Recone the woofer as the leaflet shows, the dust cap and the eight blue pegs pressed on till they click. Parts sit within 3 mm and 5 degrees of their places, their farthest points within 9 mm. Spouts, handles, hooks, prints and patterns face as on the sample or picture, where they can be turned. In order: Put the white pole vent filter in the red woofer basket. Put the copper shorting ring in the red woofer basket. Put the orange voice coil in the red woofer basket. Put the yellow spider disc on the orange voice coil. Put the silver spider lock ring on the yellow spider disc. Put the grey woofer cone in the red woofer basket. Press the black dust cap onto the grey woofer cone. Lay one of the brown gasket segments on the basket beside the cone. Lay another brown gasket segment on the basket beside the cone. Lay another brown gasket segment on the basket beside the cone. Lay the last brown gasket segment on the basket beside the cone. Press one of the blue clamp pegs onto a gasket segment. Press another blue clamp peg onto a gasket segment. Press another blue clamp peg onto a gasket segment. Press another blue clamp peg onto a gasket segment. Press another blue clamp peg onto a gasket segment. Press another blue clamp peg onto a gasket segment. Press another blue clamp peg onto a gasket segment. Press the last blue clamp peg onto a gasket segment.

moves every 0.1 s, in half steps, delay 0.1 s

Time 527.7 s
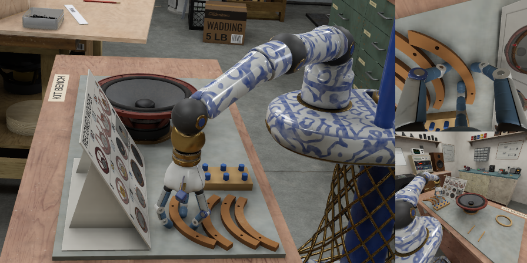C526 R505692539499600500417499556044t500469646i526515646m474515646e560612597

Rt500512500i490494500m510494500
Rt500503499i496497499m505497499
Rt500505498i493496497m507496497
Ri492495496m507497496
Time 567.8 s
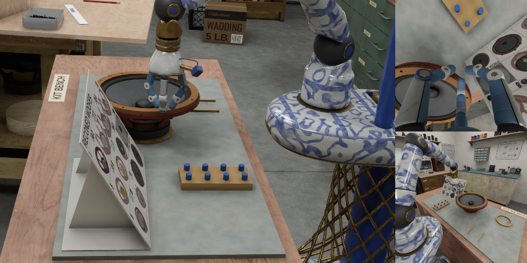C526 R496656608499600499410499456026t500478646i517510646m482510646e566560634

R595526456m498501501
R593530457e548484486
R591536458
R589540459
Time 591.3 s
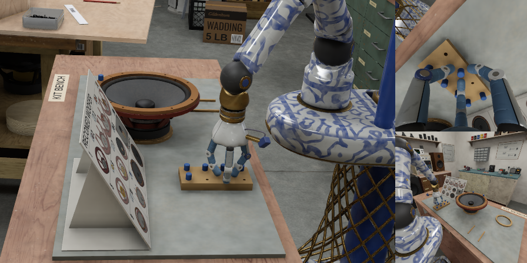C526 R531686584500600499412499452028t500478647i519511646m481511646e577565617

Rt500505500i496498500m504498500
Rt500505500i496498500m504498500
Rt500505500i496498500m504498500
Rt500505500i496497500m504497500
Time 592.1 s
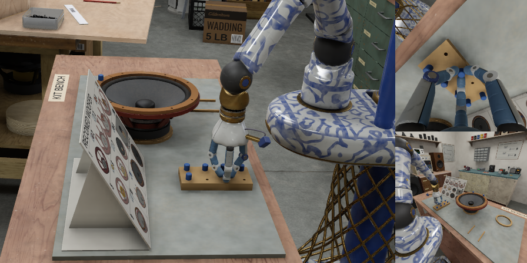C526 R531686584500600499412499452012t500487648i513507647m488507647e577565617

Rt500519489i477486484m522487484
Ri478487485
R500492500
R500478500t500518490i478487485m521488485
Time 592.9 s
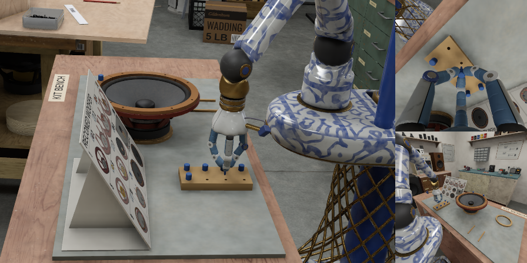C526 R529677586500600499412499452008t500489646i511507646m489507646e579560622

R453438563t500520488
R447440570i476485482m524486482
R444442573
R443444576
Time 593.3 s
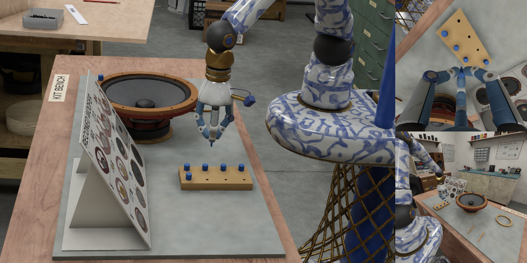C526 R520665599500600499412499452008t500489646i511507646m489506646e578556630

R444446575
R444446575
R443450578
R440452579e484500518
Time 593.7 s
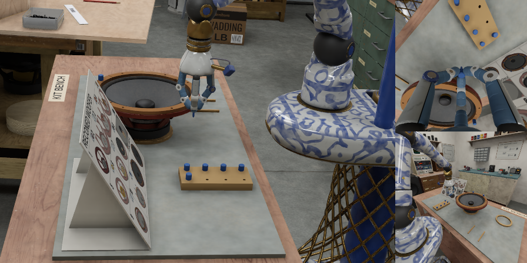C526 R508653615500600499412499452008t500489646i511507646m489507646e576553639

R438460580
R438468580
R438474584503502501500
R436482587
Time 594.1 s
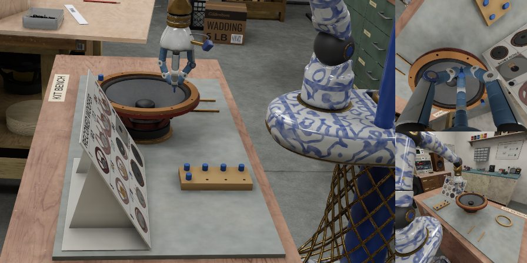C526 R494645633500600499412500452008t500489646i511507646m489507646e571553643

R434492586
R434500586
R435506588500500500500
R435512588
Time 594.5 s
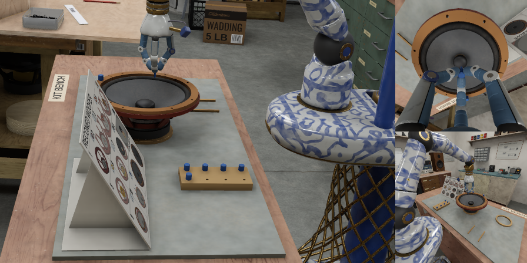C526 R480643652500600500412500453008t500489646i511507646m489507646e560558647

R435516588
R436518585
R437520583
R440524581
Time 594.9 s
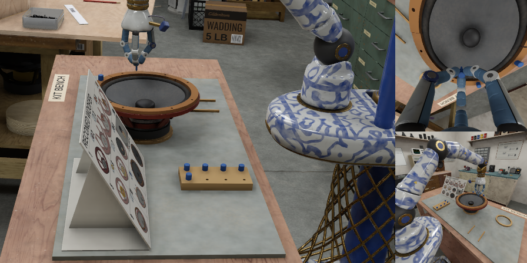C526 R466647671501600500412501453008t500489646i511507646m489507646e546567654

R450526568
R465526547
R482518525
R493508509
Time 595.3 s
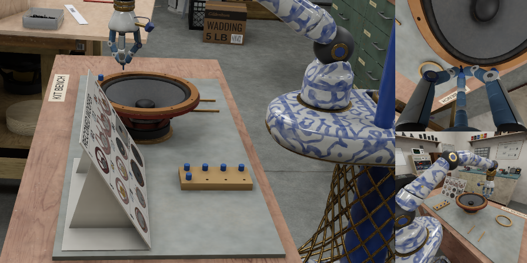C526 R457652684501600500412501453008t500489646i511507646m489507646e535579663

hold
Ri477484483
R501500497
hold
hold
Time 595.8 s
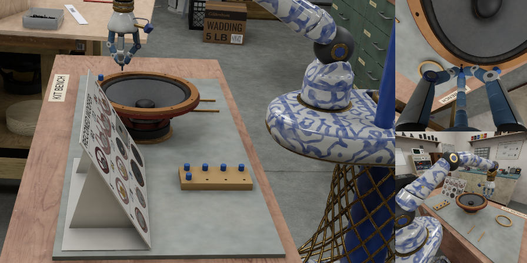C526 R456653684500600500412500453008t500489646i511506646m490507646e534580664

R500502500
R502506499
R502510499
R502510499e501502491
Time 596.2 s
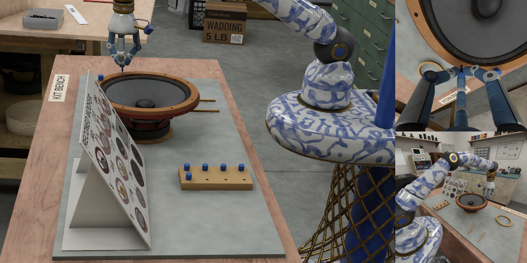C526 R456654684500600500412500453008t500489646i511506646m490507646e534580664

R500510500
R500510500
R501512502
R501512502
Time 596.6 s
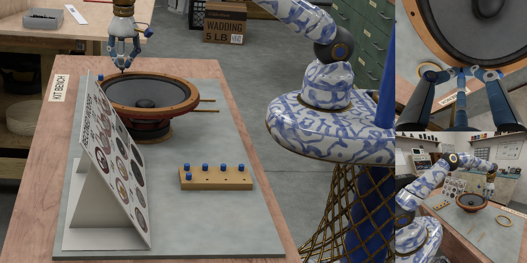C526 R456656684500600500412500453008t500489646i511506646m490507646e534580662

R500514500
R500514500
R502514499
R502518499
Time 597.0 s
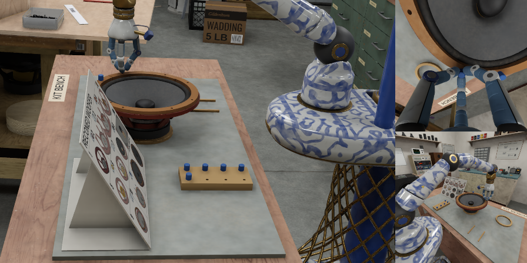C526 R456658684499600501412500453008t500489646i511506646m490506645e534581662

R501520497
R501520497500500500500
hold
R501510497
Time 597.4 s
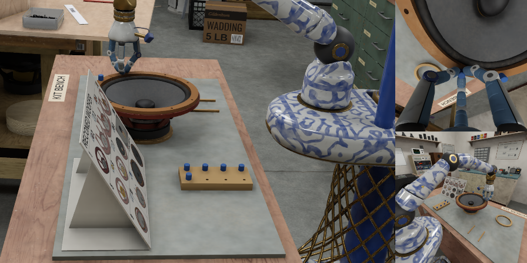C526 R456659684499600501412499453008t500489646i511506646m490507645e534581662

R500506500
R500502500
hold
hold
R500500500t500514492i483489489m517489489
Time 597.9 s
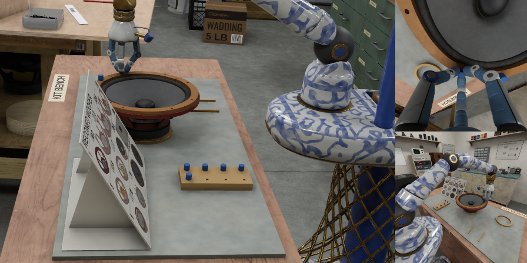C526 R456659684499600501412500453009t500488646i511506646m490507645e534581662

Rt500504498i495497497m505497497
Rt500499500i501500500m499500500
R500496500t500499500i501501500m499501500
R500486500t500498500i501501500m499501500
R503474497t500498500i502501500m499501500
R521462476t500494500i505503500m495503500
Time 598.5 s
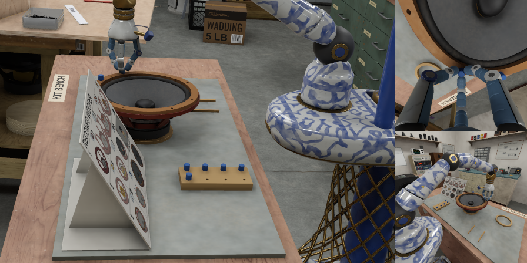C526 R456657684499600501412500453014t500485646i513508646m488508646e534581662

R539458453t500492500i506503500m494503500
R554460432m494503500
R564468424
R568476420
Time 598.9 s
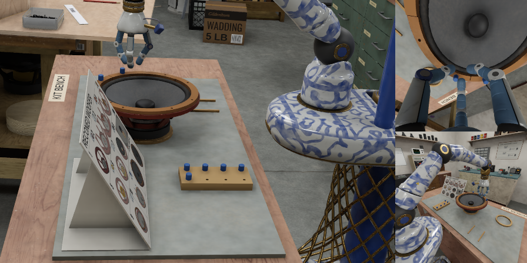C526 R465649673499600501412499453027t500478646i519510646m482511646e542571657

R568480420i501501500
R568484418499502498500e563458465
R568488418e562464468
R568496418
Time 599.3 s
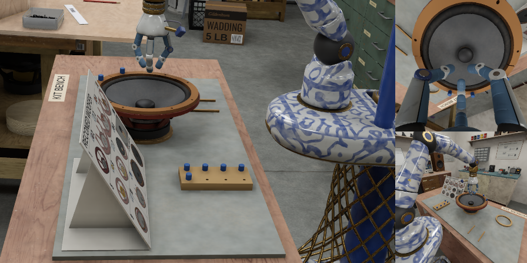C526 R482645653499600500411499454029t500477646i520511646m481512646e560557648

R568504418
R568514420
R567522420
R565530421
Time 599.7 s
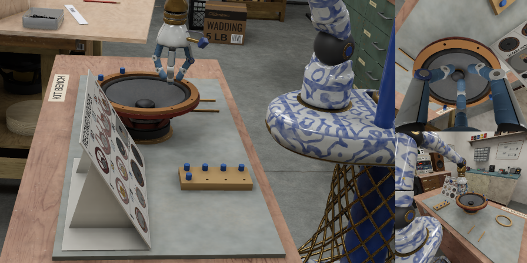C526 R495647638499600500411499454029t500477646i520511646m481512646e569553645

R564538424
R563546426
R559550428
R558554431
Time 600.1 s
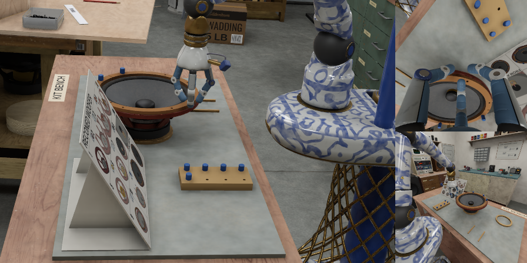C526 R509656621499600500411499454029t500477646i520511646m481512646e576552641

R560556430
R559556432
R557556433e512518456
R554560437498502501500
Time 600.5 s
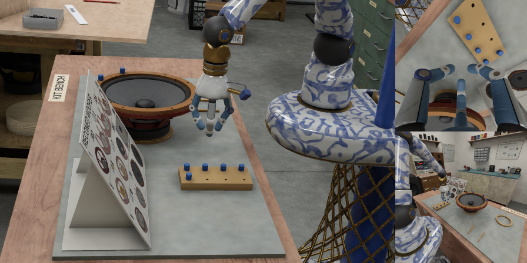C526 R521668606499600500411499454029t500477646i520511646m481512646e578554634

R548560443
R530554464
R513548484
R503540497
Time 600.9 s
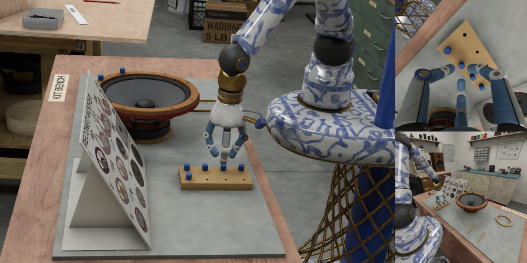C526 R530681596499600500411499455029t500477646i520511646m481512646e579559625

R500530500
R500516500
hold
hold
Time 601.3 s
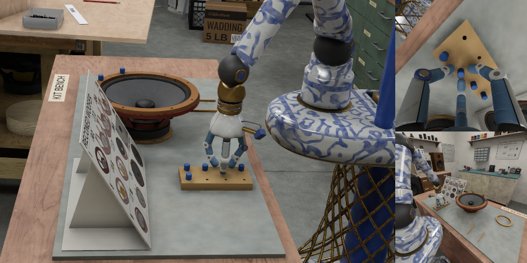C526 R530686595499600499411499454029t500477646i520511646m481512646e576562622

hold
Rt500504500i497498500m503498500
hold
Rt500504500i496498500
Rt500504500i496498500m503498500
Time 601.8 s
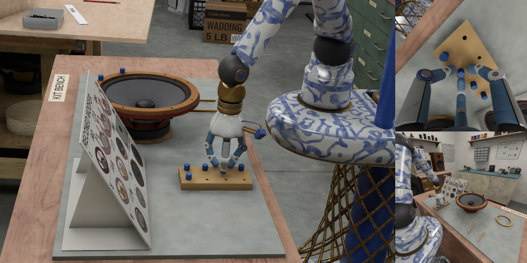C526 R530686595499600499411499454024t500481646i518510646m483510646e576562622

Rt500504500i496498500m503498500
Rt500504500i496498500
Rt500504500i496498500m503498500
Rt500504500i496498500m503498500
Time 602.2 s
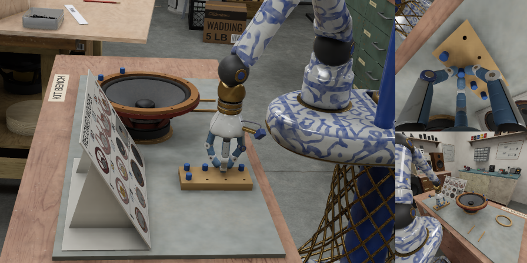C526 R530686595499600499411499454015t500485646i514508646m486508646e576562622

Rt500504500i496498500
Rt500499500i501500500m504498500
Rt500507496i491494494m509495495
Rt500515491i481489487m518490488
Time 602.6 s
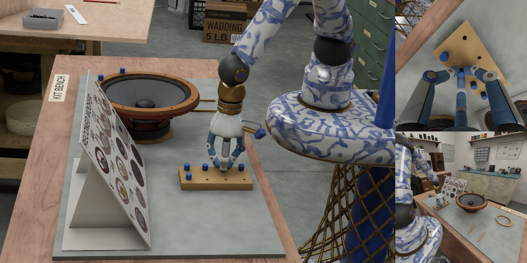C526 R530686595499600499411499454012t500486647i513507647m488507647e576562622

Rt500516491i480489487m518490488
Rt500514493i481490489m516491490
R500490500i482490489
R500476500
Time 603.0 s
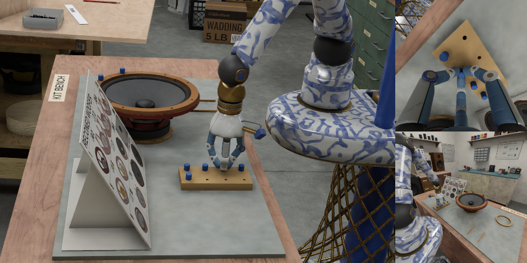C526 R530686595499600499411499454009t500488646i511506646m489506645e576562622

R496462502
R487454505
R469446513
R444436521
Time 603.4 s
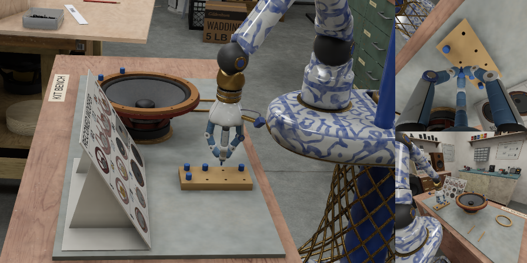C526 R528678596499600499411499454009t500488646i511506646m489506646e578558625

R425432529
R417434534t500516491i479489486m518489487
R413440536t500518489i477488484m520488485
R409446536t500520488i475486482m523486483
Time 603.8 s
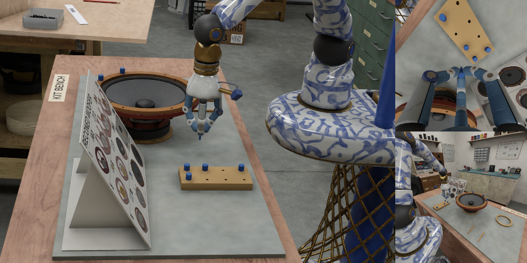C526 R512663603499600499411499454009t500488646i511506646m489506645e575556631

R403452538500502500500
R401460539t500519489e450528499
R399468540
R399476540
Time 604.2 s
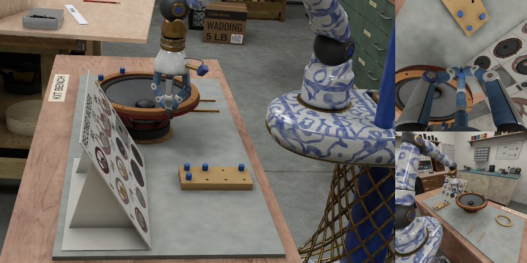C526 R491653611500600499411499455008t500489646i511506646m489506645e566560633

R398486540
R399494540
R414504533
R441514525
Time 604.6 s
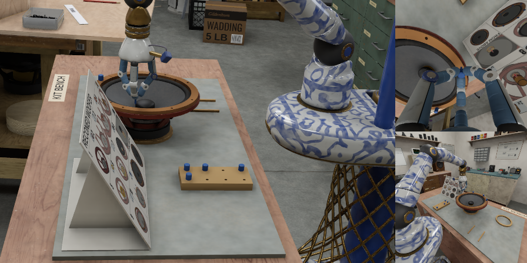C526 R467651620500600500411500455008t500489646i511506646m489506645e546575635

R467516514
Rt500517490i478488485m520488486
Rt500513493i482490489m516491490
hold
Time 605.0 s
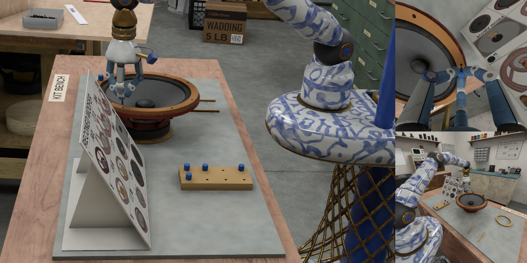C526 R463653622499600500411499455008t500488646i511506646m489506645e543579636

hold
R500502500
R502506499
R502510499499500498500
R502510499
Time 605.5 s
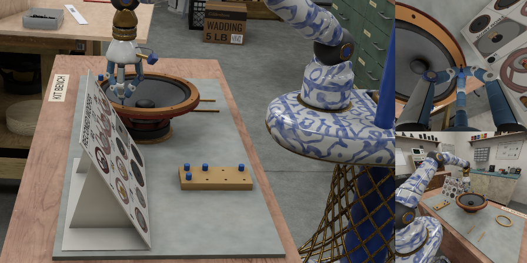C526 R463654622499600500411499455009t500488646i511506646m489506645e543578636

R500512500
R500510500
R498510501
R498512501
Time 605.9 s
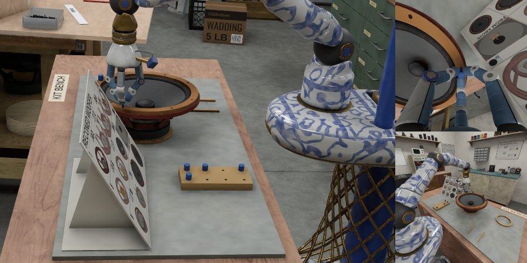C526 R463656622500600499411500455009t500488646i511506646m489506645e542579636

R500512500
R500512500t500515492i480489487m518489488
R500514500t500517490i477487484m521488485
R501516502t501519489i475486482m523487483
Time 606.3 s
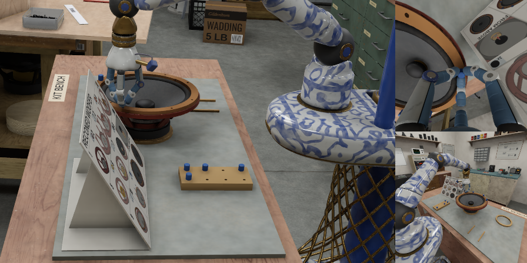C526 R463658622500600499411500455009t500488646i511506646m489506645e542580636

R501516502
R501516502
hold
R500510500
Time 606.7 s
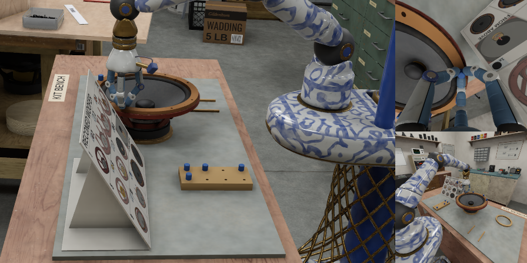C526 R463659622499600499411499455008t500489645i511506645m490506645e542580636

R500504500
R500502500
R500502500
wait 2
R500500500t500513493i482490489m516490490
Rt500504498i494497497m505497497
R500498500t500499500i501500500m500501500
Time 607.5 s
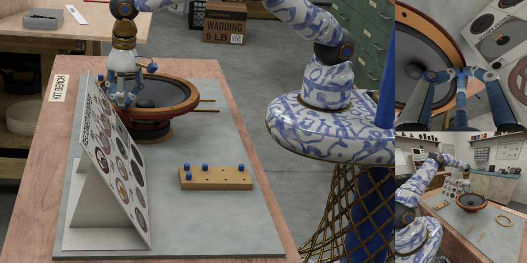C526 R463659622500600499411500455009t500488646i511506646m489506645e542580636

R500496500t500499500i501501500m499501500
R500484500t500498500i501501500m499501500
R506472498t500498499i501501499m499501499
R534466488t500493500i505503500m495503500
R565472480t500493500i506503500m494503500
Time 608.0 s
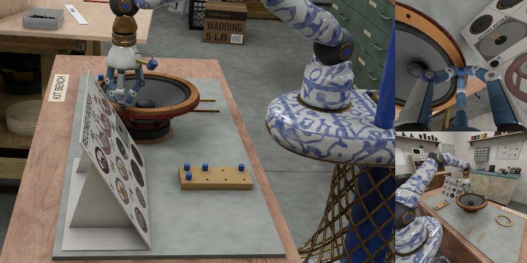C526 R464656622500600499411500455014t500486646i513508646m487508646e543579636

R586482473t500494501m495503501e573436483
R595494469t500497501i503502501m497501501
R599504468502502499500m498501501
R600512469
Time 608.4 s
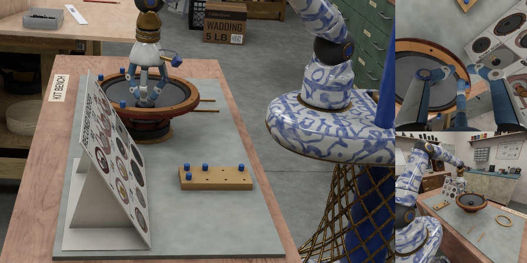C526 R483653615499600499410499455027t500478646i519511646m481511646e561563633

R598518470
R596524471
R595530469
R594534470
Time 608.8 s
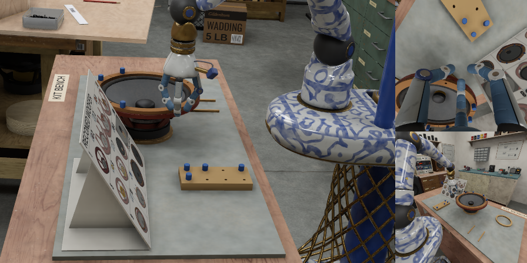C526 R502656610499600499410499456029t500478647i519511647m481511647e571557634

R592540471
R590544471
R586548473500502500500
R584552474
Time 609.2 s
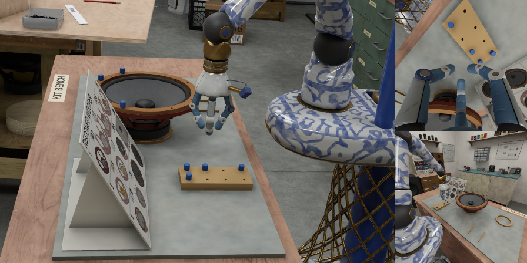C526 R524666602499600500410499456029t500478647i519511647m481511647e581553633

R578556474e523506473
R569556478
R544552486
R519546494
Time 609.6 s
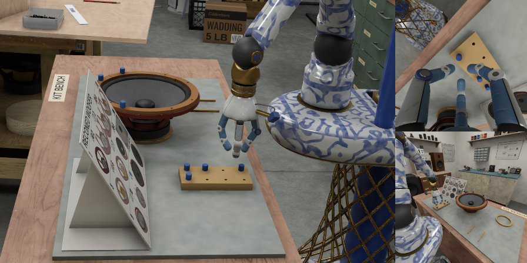C526 R540679597499600500410499457029t500478647i519511647m481511647e585555627

R504538500
R501528502
R500514500
hold
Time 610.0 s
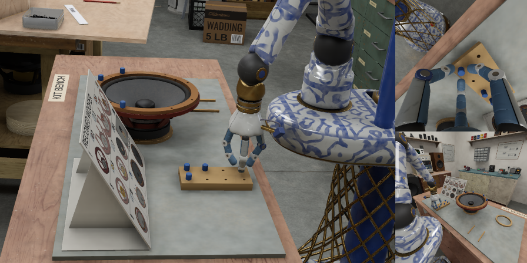C526 R542686597499600500410499457029t500478647i519511647m481511647e582558624

hold
hold
Rt500505500i495497500m504497500
hold
Rt500505500i495497500m504497500
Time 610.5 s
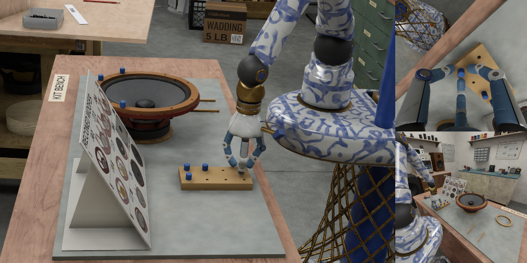C526 R542686597499600499410499457027t500479647i519511647m481511647e582558624

Rt500505500i495497500m505498500
Rt500505500i495497500m505498500
Rt500505500i495497500m505498500
Rt500505500m505497500
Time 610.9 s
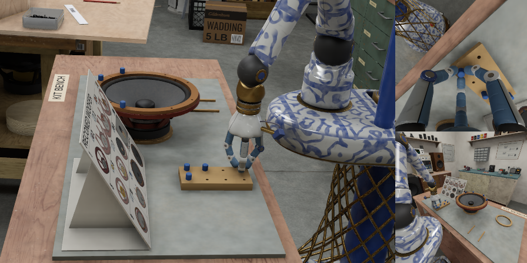C526 R542686597499600499410499457014t500485647i513507647m486508647e582558624

Rt500504498i494496497m505497498
Rt500512493i484490489m515491490
Rt500517489i477487483m521487484
R500492500t500514492i481489487m517490488
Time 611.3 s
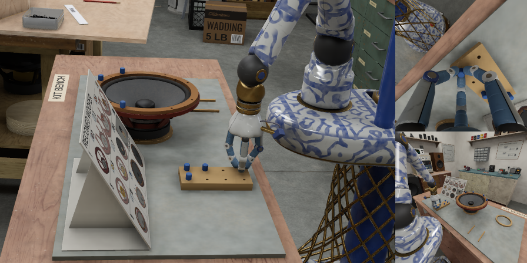C526 R542686597499600499410499457009t500487647i511506647m489507647e582558624

R500478500t500514492m518490488
R499468503
R497460508
R488452522
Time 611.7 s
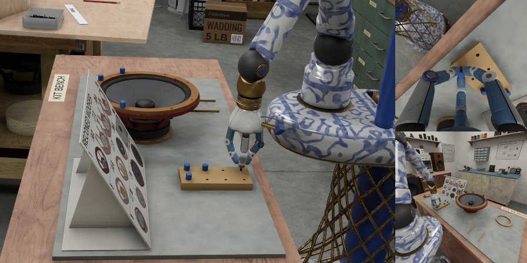C526 R541681597499600499410499457009t500488646i510506646m489507646e584555628

R476442540500502500500
R465436558502504499500t500515492i480489487m519489488
R460434566502506499500t500517490i478487484m521487485
R457438570500506500500t500519489i476486482m524486483
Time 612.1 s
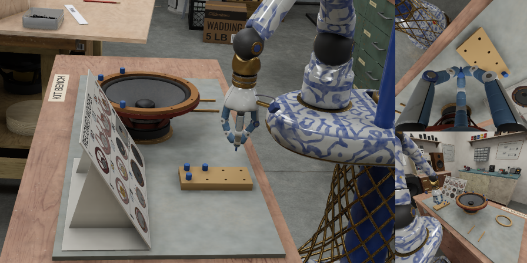C526 R537670605499600499409499458009t500488646i510506646m489507646e586550636

R455440575500508500500t500520488i475485481m525485482
R455442575502510499500
R455442575502510499500
R454448577503510501500
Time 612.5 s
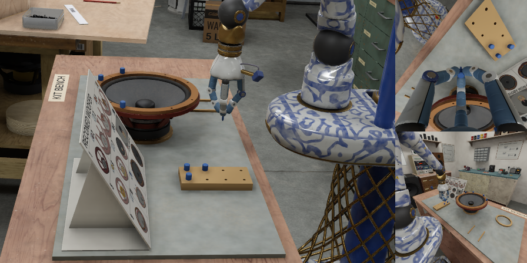C526 R527657621500600499407499463008t500488646i510506646m489507646e587546648

R451454581503510501500
R449462582502510499500
R448470584502510499500
R447480587500510500500
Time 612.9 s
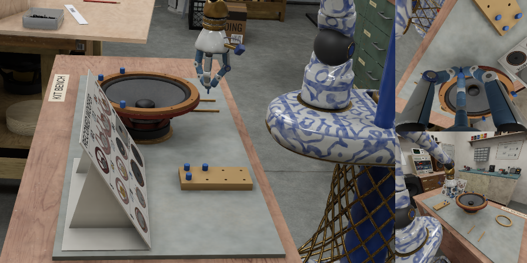C526 R516646640500600500404500471008t500488646i510506646m489507646e586545654

R448488589501510502500t500518490i478487484m522487484e468510490
R446498589503510501500t500516491i480488486m520488486e458516487
R445506588503510501500t500517491i478487485m521487485e447520492
R446514589500508500500t500519489i476486482m524486483e440524497
